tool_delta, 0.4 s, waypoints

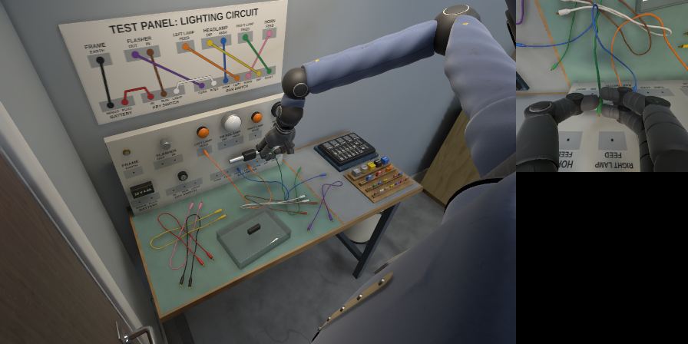R 76 722 890, -15 92 35, -92 0 -39, 0, tips 0 -15 159, 15 5 160, -15 9 161. Base. Camera 912, 2 68 74, 100 -3 0

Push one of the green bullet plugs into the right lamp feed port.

R444526510494494489500t500510494i500492495m500490495 B500500500
